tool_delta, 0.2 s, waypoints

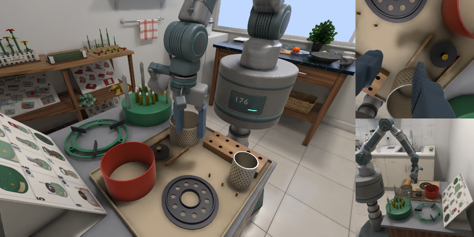R 19 330 430, 0 100 1, -91 -1 41, 50. Base. Camera 454, 1 56 83, 100 -2 0

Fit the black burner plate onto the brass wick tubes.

R540469528500501486500 B500500500
